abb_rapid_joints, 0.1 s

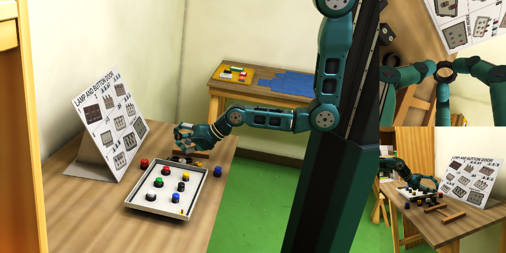R joints 33 -14 102 6 -49 50, 378 -267 99, 41 -82 -39, -38 -55 75, 26, tips 0 -18 152, 20 11 152, -20 12 152. Torso joints 844. Base. Camera 861 838 696, -38 -82 -42, -92 38 9
MoveAbsJ [33.4,-14.2,101.7,5.8,-49.2,49.9], vmax, fine, tool0;
g_MoveTo 26.2;
Set_thumb [0.0,-18.4,152.4];
Set_index [19.8,11.4,152.2];
Set_middle [-19.9,11.5,152.1];
Set_torso [843.5];
Set_base [0.0,0.0,0.0];

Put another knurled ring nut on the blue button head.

MoveAbsJ [36.4,-18.5,101.3,10.5,-45.5,18.3], vmax, fine, tool0;
g_MoveTo 11.3;
Set_thumb [0.0,-10.5,149.3];
Set_index [7.7,5.4,146.6];
Set_middle [-7.9,6.5,147.1];
Set_base [0.2,0.0,0.0];
